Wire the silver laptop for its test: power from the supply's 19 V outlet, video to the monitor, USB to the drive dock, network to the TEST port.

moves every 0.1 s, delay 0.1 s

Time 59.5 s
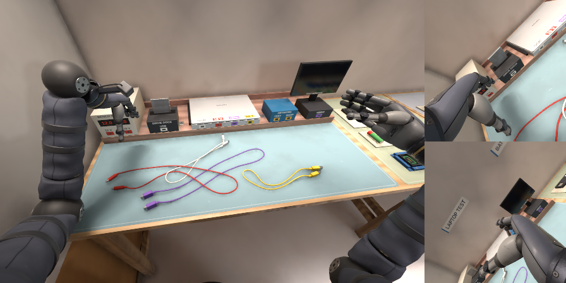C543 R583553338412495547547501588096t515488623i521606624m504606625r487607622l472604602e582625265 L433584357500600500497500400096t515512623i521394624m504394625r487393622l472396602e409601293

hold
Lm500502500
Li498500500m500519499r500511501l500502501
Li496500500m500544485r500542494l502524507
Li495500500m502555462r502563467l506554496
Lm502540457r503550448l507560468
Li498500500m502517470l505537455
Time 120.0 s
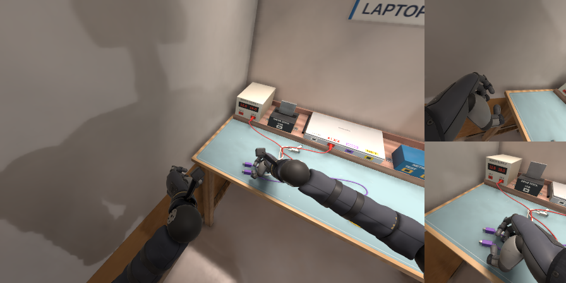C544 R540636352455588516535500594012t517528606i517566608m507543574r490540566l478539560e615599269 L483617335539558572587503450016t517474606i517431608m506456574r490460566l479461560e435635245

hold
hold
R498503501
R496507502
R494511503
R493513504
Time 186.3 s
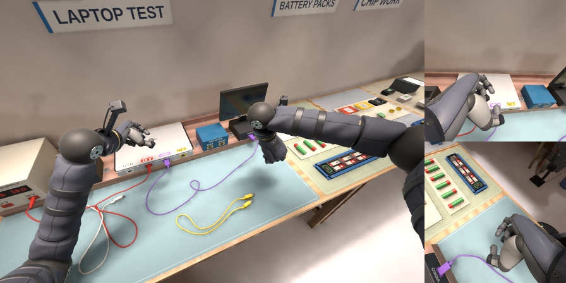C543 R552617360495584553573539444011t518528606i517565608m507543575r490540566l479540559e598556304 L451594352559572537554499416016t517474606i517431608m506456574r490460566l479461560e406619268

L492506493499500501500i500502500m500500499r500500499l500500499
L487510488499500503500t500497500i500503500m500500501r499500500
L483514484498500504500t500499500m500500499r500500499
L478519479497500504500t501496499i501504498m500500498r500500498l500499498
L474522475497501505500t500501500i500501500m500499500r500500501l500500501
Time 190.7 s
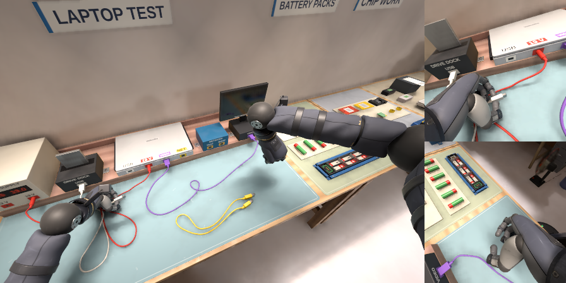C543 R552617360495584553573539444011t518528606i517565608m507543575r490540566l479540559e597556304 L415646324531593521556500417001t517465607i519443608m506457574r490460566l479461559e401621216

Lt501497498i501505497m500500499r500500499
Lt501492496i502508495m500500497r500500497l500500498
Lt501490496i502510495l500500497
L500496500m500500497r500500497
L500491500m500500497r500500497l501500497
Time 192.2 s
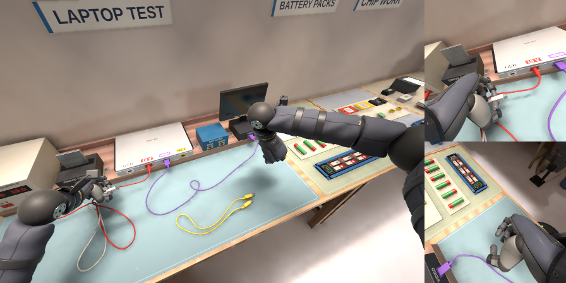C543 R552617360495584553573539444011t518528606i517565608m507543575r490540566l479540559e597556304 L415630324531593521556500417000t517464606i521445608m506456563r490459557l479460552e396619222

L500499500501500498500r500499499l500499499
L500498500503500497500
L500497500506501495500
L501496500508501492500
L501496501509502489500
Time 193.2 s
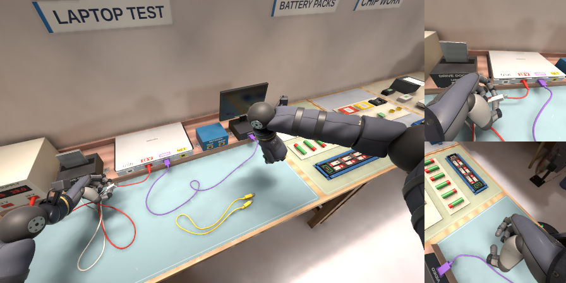C543 R552617360495584553573539444011t518528606i517565608m507543575r490540566l479540559e597556304 L417626326560571536551500414000t517464606i521445608m506455563r490458556l478459551e402620212

L503498504502503482500
L503498504500503482500
L503498504498502482500
L504499504495502482500
L505500505492501483500
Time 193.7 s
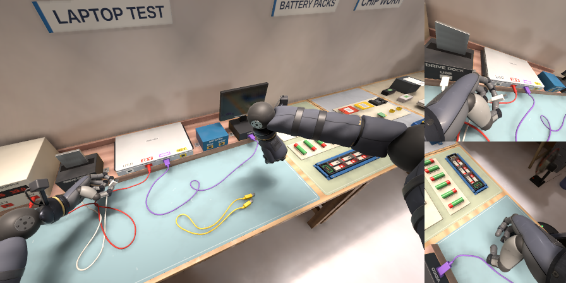C544 R552616360495584553573539444011t518528606i517565608m507543575r490540566l479540559e598556304 L419624328582547534545485412000t517464606i521445608m506455563r490458556l478459551e401620212

L505501505490501484500
L504501504489500485500
L504502504488498486500
L505502504487497486500
L505502503487497487500
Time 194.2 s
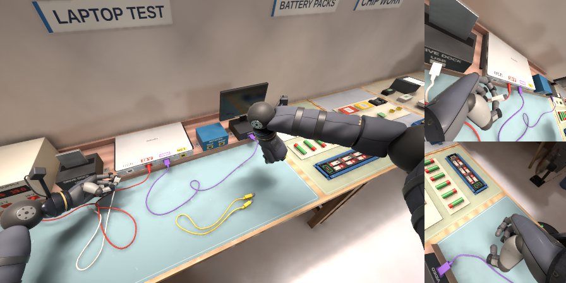C544 R552616360495584553573539444011t518528606i517565608m507543575r490540566l479540559e598556304 L422624330592528527537456418000t517464606i521445608m506455563r490458556l478459551e399620218

L504502503486496488500
L504503503486495489500
L504503503486495490500
L505503503485495490500
L505503502485494490500
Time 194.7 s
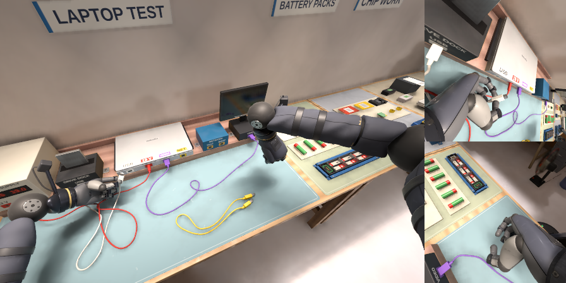C543 R552616360495584553573539444011t518528606i517565608m507543575r490540566l479540559e598556304 L425625332594514530531430436000t517464606i521445608m506455563r490458556l478459551e397620222

L504503502485493491500
L504503502485493492500
L504503502486492492500
L505503502486491492500
L505503501485491492500
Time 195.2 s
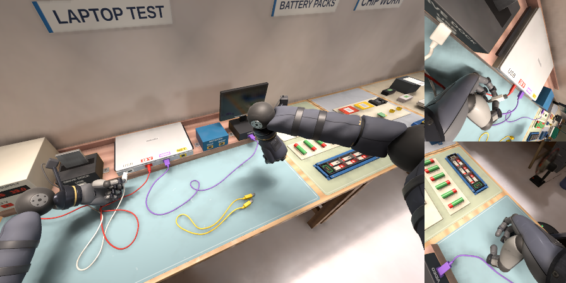C544 R552617360495584553573539444011t518528606i517565608m507543575r490540566l479540559e598556304 L427627333592508539525411462000t517464606i521445609m506455563r490458556l478459551e396619226

L504503501485491492500
L503504502486491492500
L503504502486490493500
L504504501486490494500
L503504501487491494500
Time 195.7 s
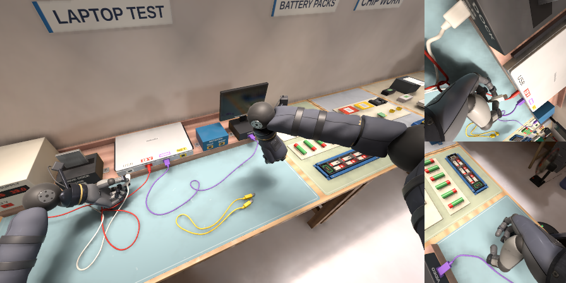C544 R552617360495584553573539444011t518528606i517565608m507543575r490540566l479540559e598556304 L429629335584508553515402490000t517464606i521445608m506455563r490458556l478459551e396620228

L502504501489491495500
L501506502490492496500
L501507502491494497500
L499507504493495497500
L498506505495495498500
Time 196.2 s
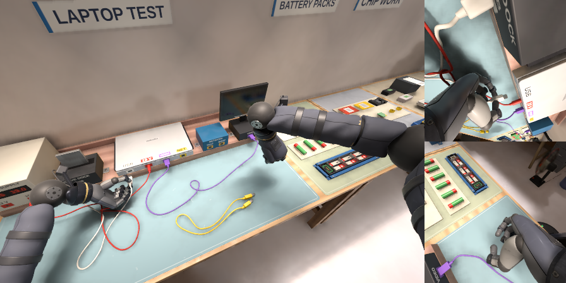C543 R552617360495584553573539444011t518528606i517565608m507543575r490540566l479540559e597556304 L429632336577513562507401511000t517464606i521445608m506455563r490458556l478459551e396620231

L498504506496497499500
L498503507498498499500
L498501505
hold
hold
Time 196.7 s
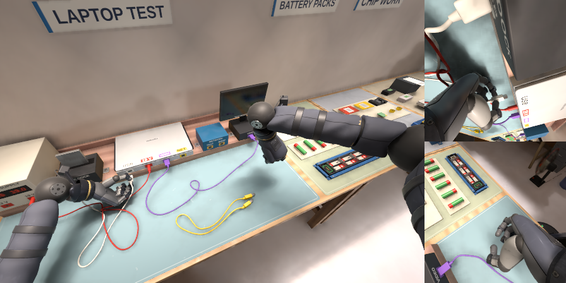C544 R552617360495584553573539444011t518528606i517565608m507543575r490540566l479540559e598556304 L428634339575514565505401516000t517464606i521445609m506455563r490458556l478459551e397621233

hold
L499500502499500501500
L498500504499500502500
L498500506499499502500
L498500506498499502500
L498499505
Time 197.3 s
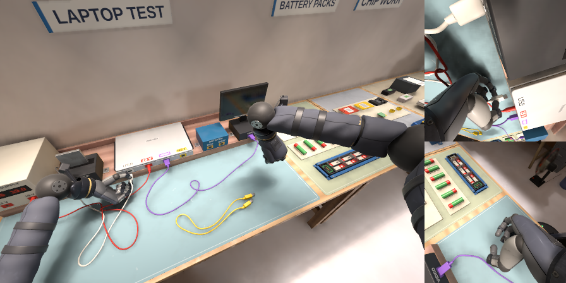C544 R552617360495584553573539444011t518528606i517565608m507543575r490540566l479540559e598556304 L427634341574517565507402517000t517464606i521445608m506455563r490458556l478459551e396620235

L498499504
L499500503
L499500504
L498500504
L498500503
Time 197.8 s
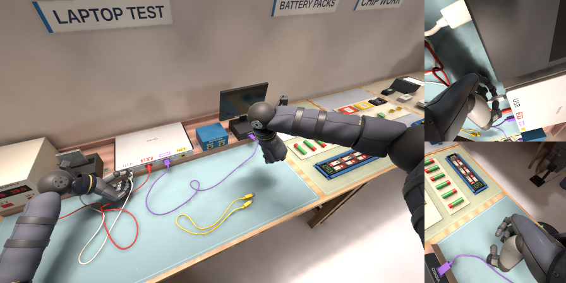C543 R552616360495584553573539444011t518528606i517565608m507543575r490540566l479540559e597556304 L426634343574518565508402518000t517464606i521445608m506455563r490458556l478459551e395620238

L499500502
hold
hold
hold
hold
L500500502t503485492i501515490m500500501l500500501
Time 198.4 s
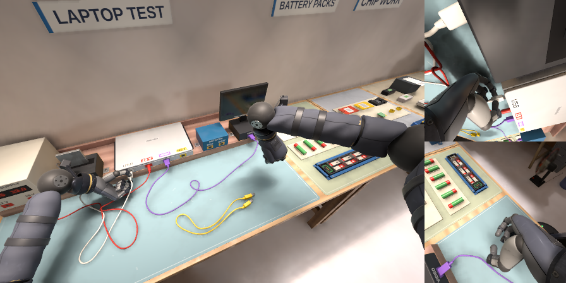C543 R552616360495584553573540444011t518528606i517565608m507543575r490540566l479540559e597556304 L426634344574518565508402518000t517464606i521445609m506455563r490458556l478459551e395620239

L499500502t504479487i503520485
L499500503t504478486i503521484r500499500
L498499504
L498499505i505522483m500500499l501500500
L497499506
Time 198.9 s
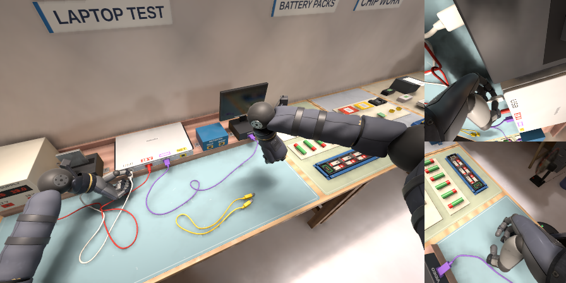C543 R552616360495584553573540444011t518528606i517565608m507543575r490540566l479540559e597556304 L425634344574518565508402519000t516464606i519445609m506455563r490457556l478459551e395620240

L497499507
L496499507
L496499507
L496499507
L497499506
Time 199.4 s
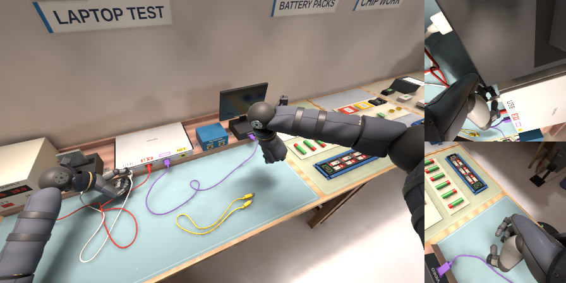C543 R552616360495584553573540444011t518528606i517565608m507543575r490540566l479540559e597556304 L425634346574518565507402519000t515464606i519445610m506455563r490457556l478458551e395619242

hold
hold
R498501500499500498500t500499500i500501500 L498499503t506480487i505520484m500500501
R496501498497500496500 L499500501500500500500t504490494i502509491m500501505r500502503l500500502
R494502495495501494500e487494507 Lt503502499i500496497m500502508r500503508l500501503
R492502491494501492500e481488510 L499500500t503507502i499491499m500501509r500502505l501502507
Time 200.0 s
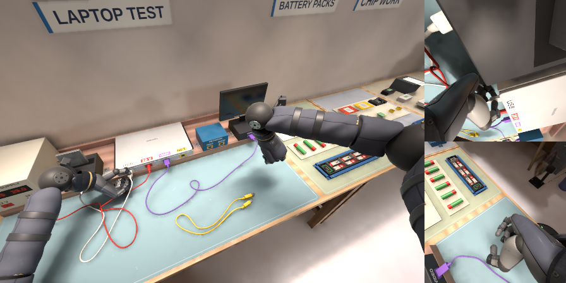C543 R552617359497585552574537443012t518528606i517566608m507543575r490540566l479540559e596556305 L424634346574518565507402519000t515464606i518444609m506456564r490458557l478459552e394619241

R490503488493501489500e475486512 Lt503509503i499490500r500500503e500499499
R488503485492501487500e469488513 Lt501507501m500499504r500500502l500501504e500502500
R486504482491502486500e464490513 L496500496t500502499
R484504480490502485500e460490512 L492499493i499495500r500500502l500500501
R481505475490502485500e456492511 L487496490r500500502
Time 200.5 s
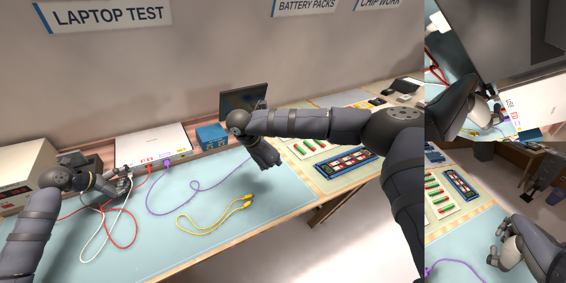C543 R547619351516590540577513438012t518528606i517566608m507543575r490540566l479540559e582550311 L424633346574518565508402519010t518472607i518437607m506457574r490460564l478461559e394619241

R478507470491503485500e455493508 L485491487500501501500
R476509464494503487500e457499506 L489481484502502502500
R474510459496503490500e462499503 L495473481504502503500i500502500
R475511457499503496500e471497501 L500467476507504504500
R477512459503504501500 L502467469509506506500
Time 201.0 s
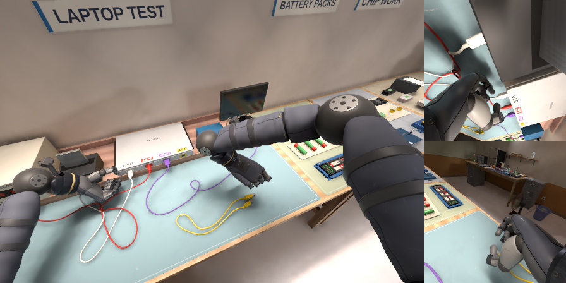C544 R537623334540588526574485435012t518528606i517566608m507543575r490540566l479540559e560547314 L419626338574518564510402516012t518471606i517433607m506456574r490460566l479461559e391616235

R481516465505504504500 L499477460511507508500i500501500
R486521473506503506500 L494488453513507510500
R492523483505502507500 L490496451514508510500
R497522492504501505500 L488500452513508509500
R500518497502500503500 L488503458511507507500
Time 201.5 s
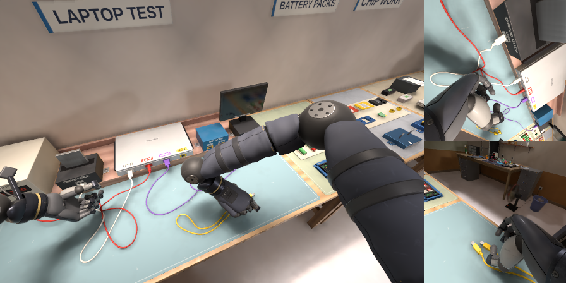C543 R527632318537587532571496430012t518528606i517566608m507543575r490540566l479540559e554551315 L417616316579518559526404493011t518471606i517435607m506456574r490460566l479461559e394614213

R501512500501500502500 L490504465509505506500
R501506501e505508500 L492503475507504505500e515499481
Re504506500 L495502483504503503500e515500485
L498501491502502501500e509499492
L499501497501500501500
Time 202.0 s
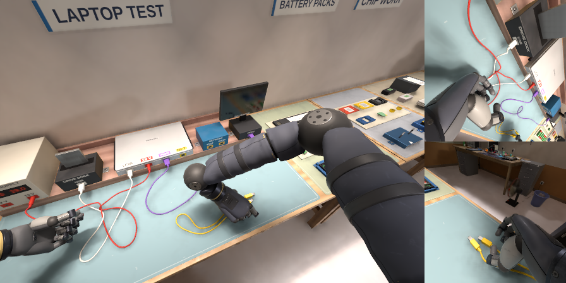C544 R527637317534588533571499429012t518528606i517566608m507543575r490540566l479540559e556555315 L412616299582518554535409477011t518471606i517435607m506456574r490460566l479461559e405614195

hold
L500500500500500500500
hold
R502502502
R505506504501500500500
R507510506
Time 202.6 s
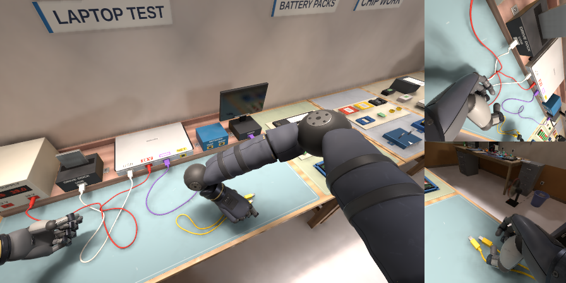C543 R527638317534588534571499429012t518528606i517566608m507543575r490540566l479540559e556556315 L412617298582518554535410476011t518471606i517435607m506456574r490460566l479461559e406614194

R507513506501499501500
R505513504
R503512502
R501509501
R500506500
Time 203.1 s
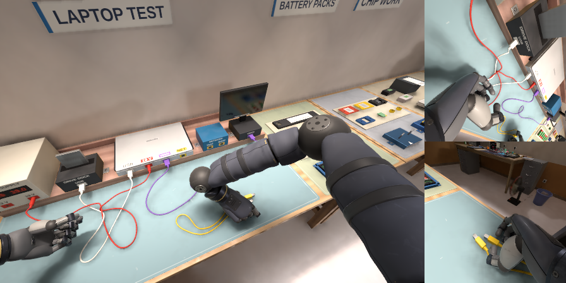C543 R530644320533588535571501430012t518528606i517566608m507543575r490540566l479540559e557559314 L412617298582518554535410476011t518471606i517435607m506456574r490460566l479461559e406614194

R500503500
hold
hold
Rt500504500i500496500
Rt500505500i501495500
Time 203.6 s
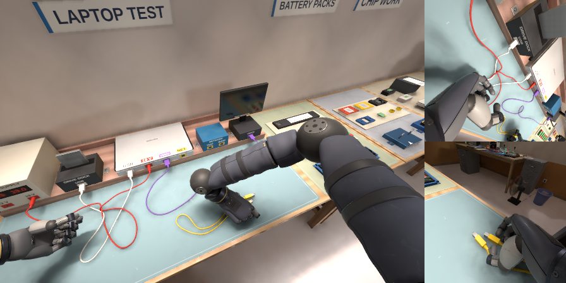C543 R530646320533588535571501430012t518528606i517566608m507543575r490540566l479540559e557560314 L412617299582518554535410476011t518471606i517435607m506456574r490460566l479461559e406614194

Ri501495500
Rt500503500i501495500
Ri500495500
Rt500502500i500495500
Rt500503500i501495500
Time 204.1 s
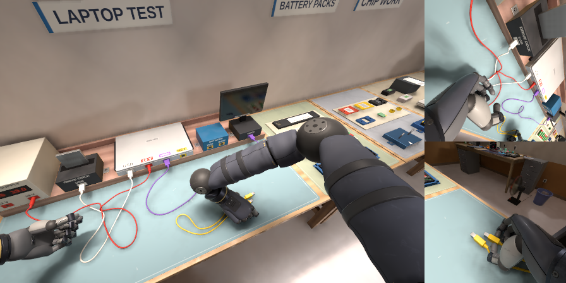C543 R530646320533588535571501430004t518532607i518559608m507543575r490540566l479540559e557560314 L412617298582518554535410476011t518471606i517435607m506456574r490460566l479461559e406614194

Rt500501499i500498499
Rt500505497i501495497m500500498r500500498l500500499
Rt501509496i502491495m500500497r500500497l500500497
Rt501510496i502490495m500500497
R500497500m500500497r500500497l501500498
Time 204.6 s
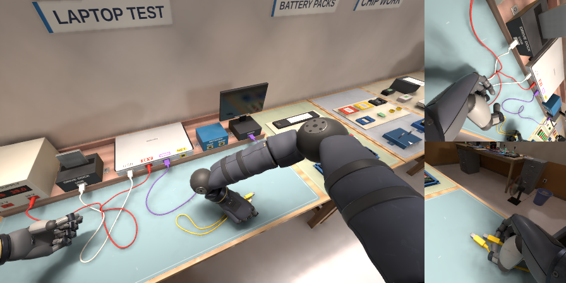C544 R530646320533588535571501430001t518534606i519556608m507543573r490540565l479540558e557560314 L412617298582518554535410476011t518471606i517435607m506456574r490460566l479461559e406614194

R500493500t501510495m500500497r500500497l501501498
R500487500m500500497l501501498
R500483500i502490494m500500497r500500497l500500498
R500480500t501510495m500500497l500500498
R500479500i501489494m500500497r500501497l500500498
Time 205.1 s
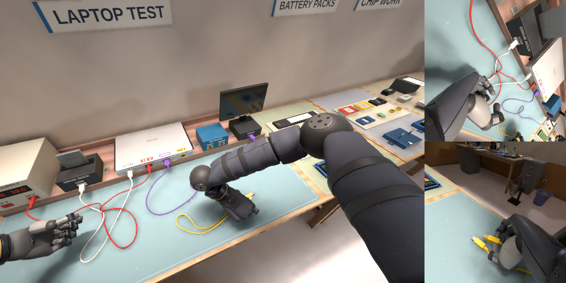C544 R530641320533588535571501430001t518534606i520556609m507543568r490540561l479540554e558557315 L412617298582518554535410476011t518471606i517435607m506456574r490460566l479461559e406614194

R500483500
R501488500m500500497r500501498l500501498
R501494500
hold
Rm500502499r499501499
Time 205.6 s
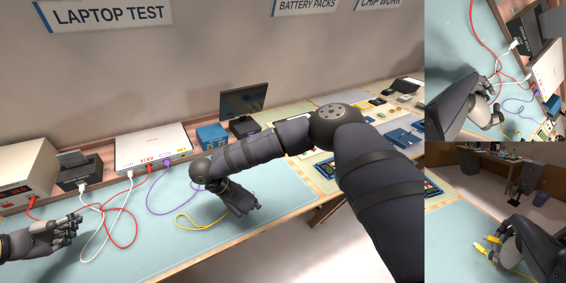C543 R530633320533588535571501430001t517534606i518557609m507544564r490541557l478541551e560552315 L412617298582518554535410476011t518471606i517435607m506456574r490460566l479461559e406614194

hold
hold
Rr500502499
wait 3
R498498500500499501500
R496496501501498504500
R495495503501496507500
R493494504502494509500
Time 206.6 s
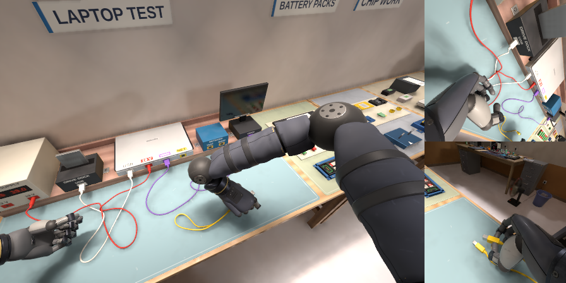C544 R529633320530588536572503431002t517534606i518556609m507545563r490543556l478541551e560551315 L412617298582518554535410476011t518471606i517435607m506456574r490460566l479461559e406614194

R489493505502492511500
R487492507503491513500
R486492508503490515500
R485494508503490516500
R485495508503490515500
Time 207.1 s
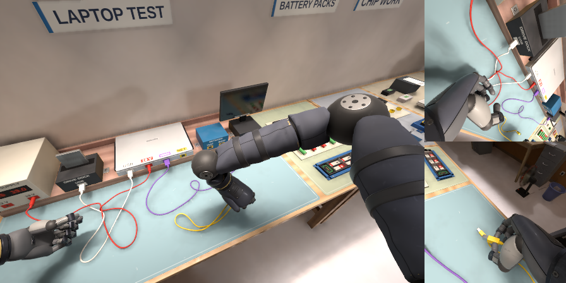C543 R523629324505590542579522443002t517534606i518556609m507545563r490543556l478541551e567546314 L412617298582518554535410476011t518471606i517435607m506456574r490460566l479461559e406614194

R484495509503490515500
R483496509503489516500
R483497509503489516500
R483498509503490516500
R483498510503490516500
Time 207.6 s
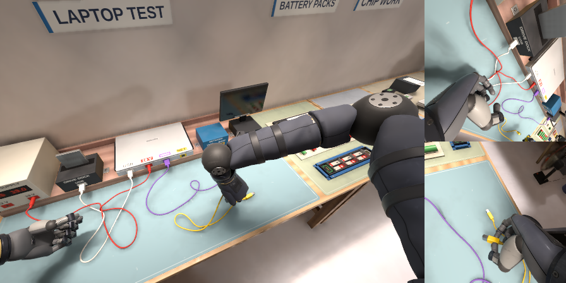C543 R512627328471585545578548460002t517534606i518556609m507545563r490543556l478541551e576546312 L412617298582518554535410476011t518471606i517435607m506456574r490460566l479461559e406614194

R482499511504489515500
R481500511504489515500
R480501511503490516500
R480501511503490516500
R479503512503490516500
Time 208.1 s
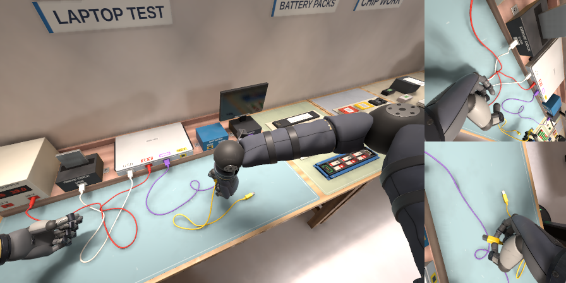C543 R501626334441569541567571477002t517534606i518556609m507545563r490543556l478541551e584550310 L412617298582518554535410476011t518471606i517435607m506456574r490460566l479461559e406614194

R478504512503489516500e508512497
R478505513503489515500e504513498
R477505513504490515500
R477506513503490516500
R477507514503490515500
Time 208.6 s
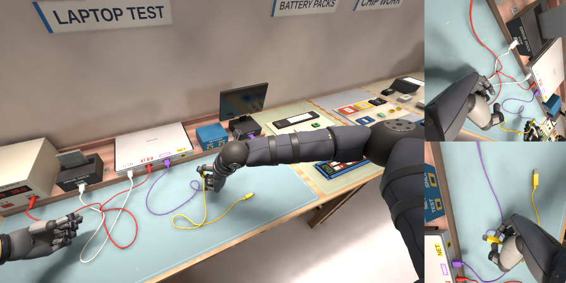C543 R488627340417547531547588493002t517534606i518556609m507545563r490543556l478541551e587558309 L412617298582518554535410476011t518471606i517435607m506456574r490460566l479461559e406614194

R479507515503491514500
R480508515503492513500
R484510516502493511500
R487511518502494509500
R490511519502496506500
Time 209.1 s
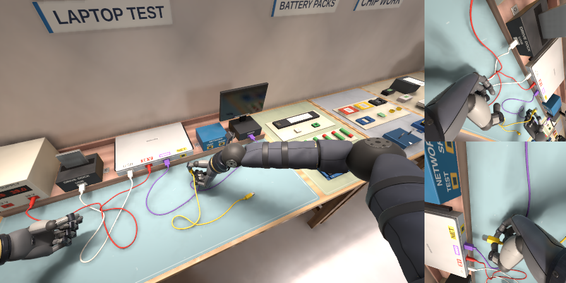C543 R477630348404523518524597503002t517534606i518556609m507545563r490543556l478541551e585570308 L412617298582518554535410476011t518471606i517435607m506456574r490460566l479461559e406614194

R492509517501498504500
R494506513500499502500
R496503509500499501500
R499501505
hold
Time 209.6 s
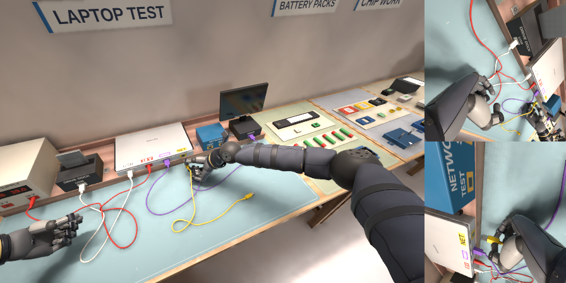C544 R472634356402516514517598506002t517534606i518556609m507545563r490543556l478541551e580577308 L412617298582518554535410476011t518471606i517435607m506456574r490460566l479461559e406614194

hold
hold
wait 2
R498500503
R497499506
R496499508
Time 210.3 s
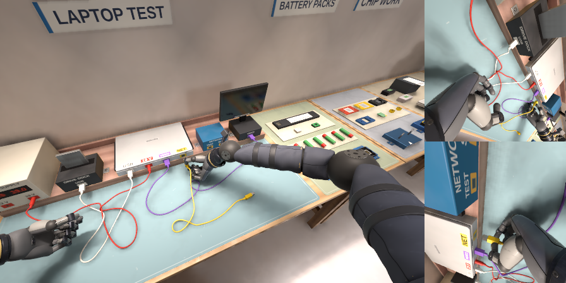C543 R472634357402516514517598506002t517534606i518556609m507545563r490543556l478541551e579578308 L412617299582518554535410476011t518471606i517435607m506456574r490460566l479461559e406614194

R496499508
R496499506
R498499505
R499500504
R499500504
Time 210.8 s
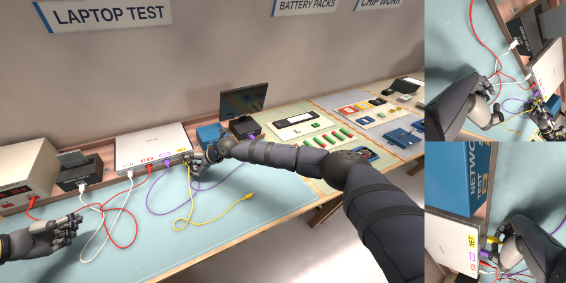C543 R470634361402516513517598506002t517534606i518556609m507545563r490543556l478541551e576578308 L412617298582518554535410476011t518471606i517435607m506456574r490460566l479461559e406614194

R499500503
R498500503
R498500504
R498500505
R499499505500500500500
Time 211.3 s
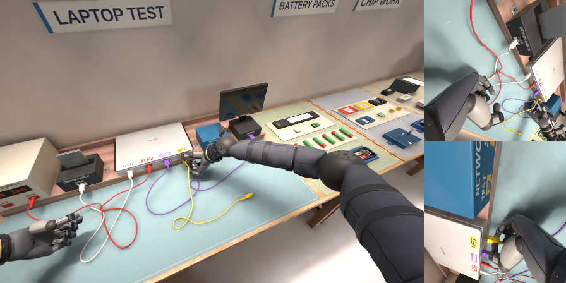C543 R469634362402516513517598506002t517534606i518557609m507545563r490543556l478541551e574579309 L412617299582518554535410476011t518471606i517435607m506456574r490460566l479461559e406614195

hold
hold
hold
hold
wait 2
R498498504498500501500t503516491i504484489m500499501r500499501
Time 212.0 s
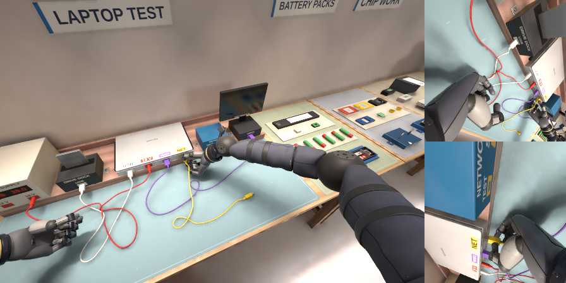C543 R470634362402517513517598505002t517534606i518557609m507545563r490543556l478541551e574579309 L412617299582518554535410476011t518471606i517435607m506456574r490460566l479461559e406614194

R498497505495500501500t504522487i505478484
R498497506496500501500i505478483
R498498506t504522486r500501499
R498498508m500501499
R498497509
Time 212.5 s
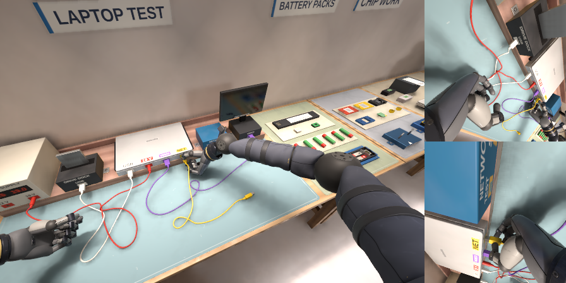C543 R469634363402516512516599500001t516535606i519557609m507545563r490543556l478541551e572580309 L412617299582518554535410476011t518471606i517435607m506456574r490460566l479461559e406614195

R498497510
R498497509
R498497510
R497497511
hold
